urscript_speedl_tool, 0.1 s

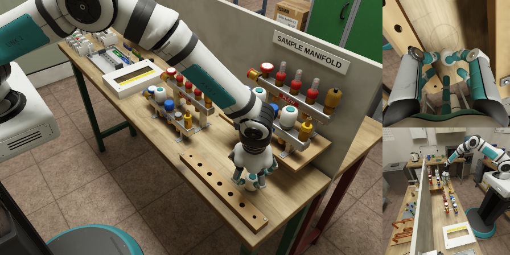R 161 684 545, 9 98 18, 81 3 -59, 51, tips 0 -33 146, 31 -10 146, 20 27 146, -19 27 146, -32 -10 147. Base. Camera 768, -1 68 74, 100 2 0

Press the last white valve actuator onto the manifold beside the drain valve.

speedl(in_tool([-0.002, -0.010, 0.008, 0.00, 0.00, 0.00]), a=5)
rq_move(173)
set_thumb([0.000, 0.000, 0.000])
set_index([0.000, 0.000, 0.000])
set_middle([0.000, 0.000, 0.000])
set_ring([0.000, 0.000, 0.000])
set_little([0.000, 0.000, 0.000])
set_base([0.000, 0.000, 0.00])
